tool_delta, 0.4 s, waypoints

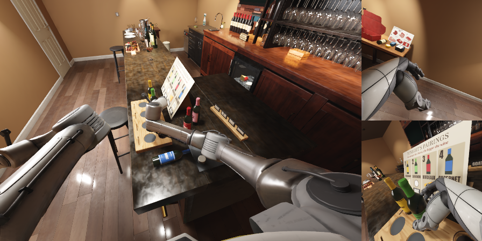R -167 522 711, -55 55 63, 76 1 65, 66, tips 12 10 134, 26 92 136, 7 92 135, -11 44 69. L -771 513 324, -55 54 64, 75 -1 66, 66, tips 12 -10 134, 25 -91 136, 6 -92 135, -11 -43 71. Base. Head -18 44. Camera 633, 0 69 72, 100 0 0

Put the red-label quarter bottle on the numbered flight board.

R494501487500500500499t500501500i500500500m500500500r500500501 L500500500500500500499t500500500i500500500m501500500r500500500 B500500500 E504500
